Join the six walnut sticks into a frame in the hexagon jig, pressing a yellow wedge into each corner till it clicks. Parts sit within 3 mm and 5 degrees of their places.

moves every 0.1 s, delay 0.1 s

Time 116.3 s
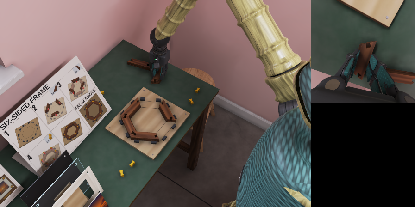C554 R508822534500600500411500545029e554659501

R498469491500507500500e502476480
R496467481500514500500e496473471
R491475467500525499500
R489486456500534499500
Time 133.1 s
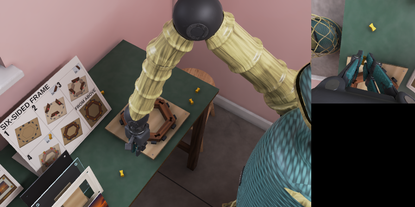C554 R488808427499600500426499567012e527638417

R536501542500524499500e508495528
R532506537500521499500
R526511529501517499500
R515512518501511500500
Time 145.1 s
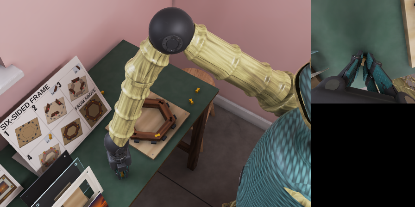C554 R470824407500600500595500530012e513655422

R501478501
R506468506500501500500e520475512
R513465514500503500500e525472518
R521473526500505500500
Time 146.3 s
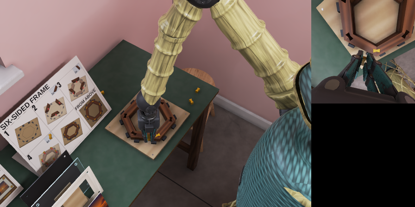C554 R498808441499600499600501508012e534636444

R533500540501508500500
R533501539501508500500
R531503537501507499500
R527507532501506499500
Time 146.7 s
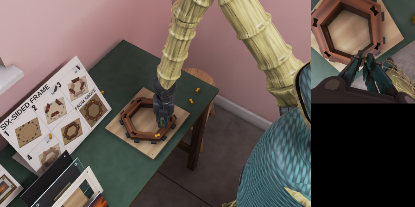C554 R513809458499600499600501496012e541634455

R520510525501505500500
R511511514
R504510505
hold
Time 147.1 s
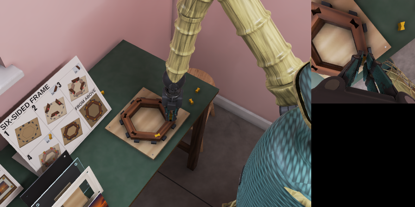C554 R520813467500600500600500490012e543636462

hold
R500500499500501500500
hold
hold
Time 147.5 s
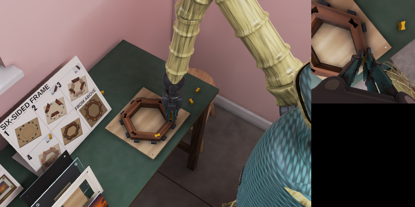C554 R520814467500600500599500490012e541638462

hold
R500499500
hold
hold
hold
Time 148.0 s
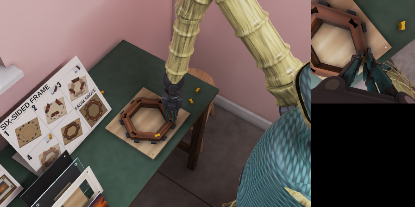C554 R520814467500600500599500490012e541638462

R500503499
R500505499500499500500
R500505500
R500503500
R500502500
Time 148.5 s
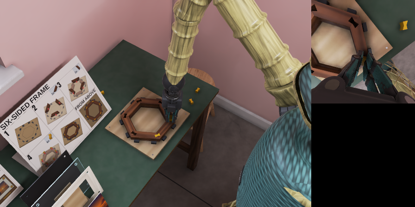C554 R520815467500600500600500491012e539639462

hold
hold
R500501500
R500502500
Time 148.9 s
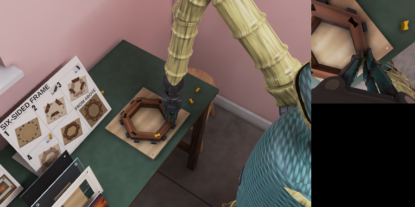C554 R520816467500600500600500491012e539639462

R500503500
R500502500
hold
hold
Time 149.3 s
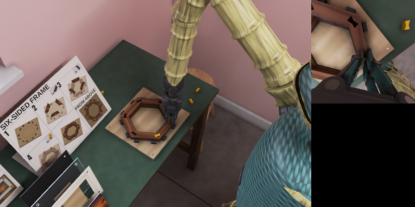C554 R520817467500600500600500491012e538640462

R500500500500500500510
R500500500500500500509
hold
hold
R500497499
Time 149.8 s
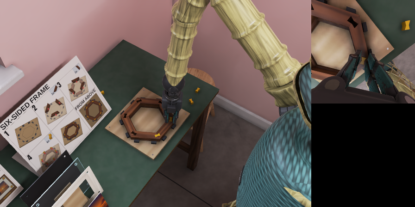C554 R520817467500600500600500491021e538640462

R500492499
R500491499500500500479
R501495499
hold
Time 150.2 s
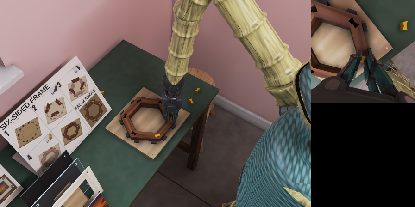C554 R520815467500600500600500491010e540638462

hold
R500503499
R500507499
R500511500
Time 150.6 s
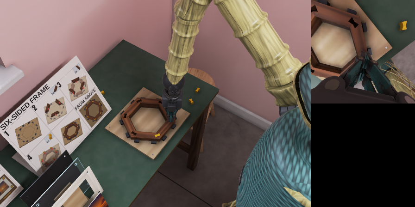C554 R520815467500600500600500491000e540639462

R500511500
R499509500
R500510500
R500512500
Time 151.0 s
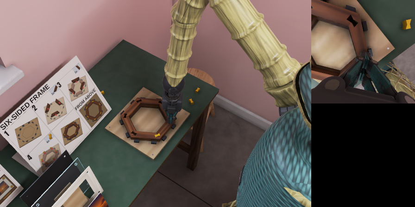C554 R520818467500600500600500490000e537641462

hold
hold
hold
R500500500500500500526
R502488502500499500500
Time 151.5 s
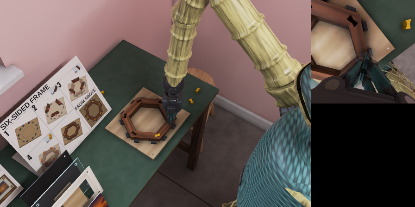C554 R520818467500600500600500490000e537641462

R511476512500494500500e531480511
R521471524500488500500e545477524
R531481535500483500500e546485533
R534494541500480500500e541494538
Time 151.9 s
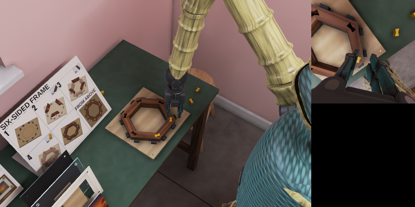C554 R524810472500600500600500500032e549635467

R535502542501479500500e536502539
R534507539501481500500e529506535
R527513530501485499500
R517519521501490499500
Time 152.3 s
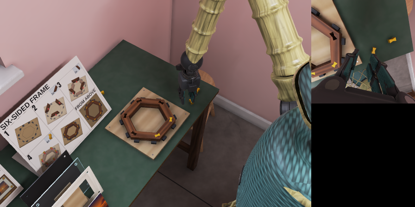C554 R539810489499600499596501529032e566634484

R507518511501494499500
R503512503
R501505499
R501501499
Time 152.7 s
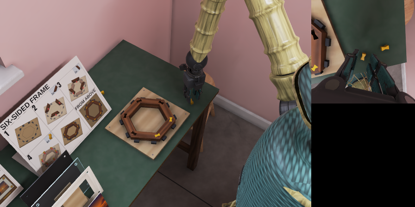C554 R544817495500600500592500538032e563640489

hold
hold
hold
hold
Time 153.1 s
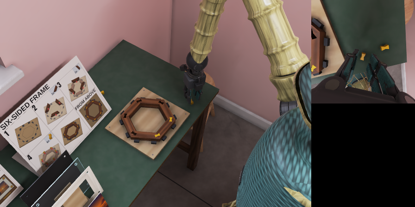C554 R544817495500600500592500538032e562640488

hold
R499507500500499500500
R499514500
R499516500500499500500
R499513500
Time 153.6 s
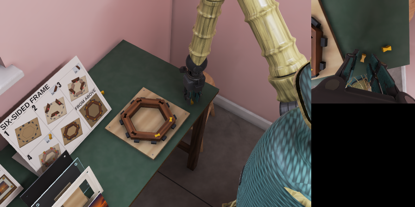C554 R544821495501600500592499539032e558643489

R500508500
hold
R500501500
R500500499500500500468
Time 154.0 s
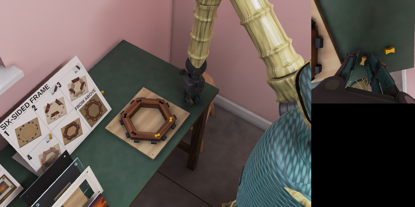C554 R544824495500600500592500539032e553646488

hold
hold
R500500500
hold
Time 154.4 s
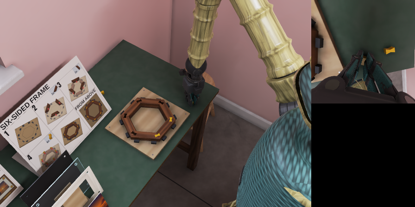C554 R544824495500600500592500539012e553646488

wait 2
R500489500
R498477499500499500500
R491467497500495500500
R480465495500491500500
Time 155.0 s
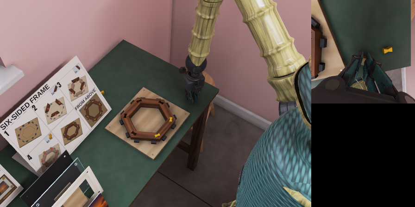C554 R543819495500600500592500540012e559642489

R465474494500485500500e532490510
R453486492500479500500e515505515
R448497492500477500500e499514515
R449502491499478500500e490519514
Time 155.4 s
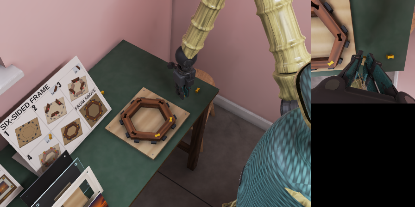C554 R530808493500600500581499559012e571638491

R457507491499481501500e485520512
R467510494500485501500e483518509
R481512497500491501500
R493511499
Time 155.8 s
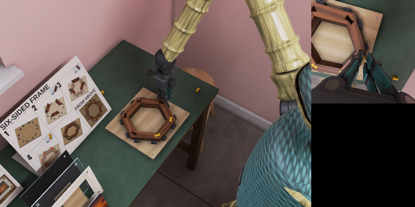C554 R511811490501600500561500579012e565646496

R499506499
R500501499
hold
hold
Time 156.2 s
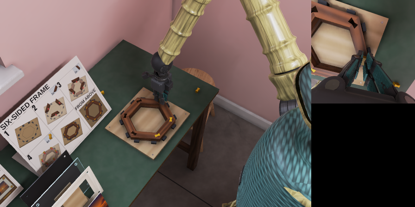C554 R509814490500600500559500581012e562648497

hold
R501503499500499500500
R501506498
R501506499
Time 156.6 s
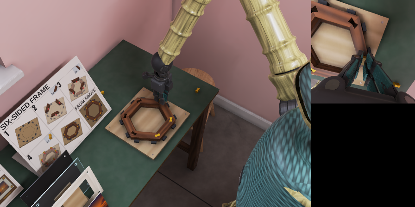C554 R509814489500600500558500581012e562648497

R500503500
R499501499
R499501499
hold
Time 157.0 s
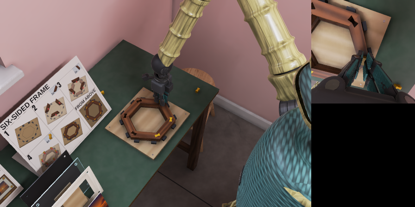C554 R509816489500600500558500581012e560649496

R500501500
R500502500
R500502500
hold
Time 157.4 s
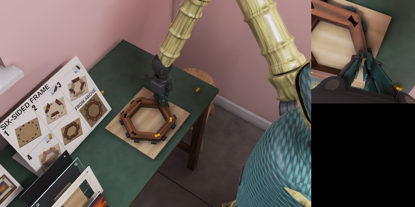C554 R509817489500600500558500581012e559650496

hold
R500500499
hold
hold
R500500500
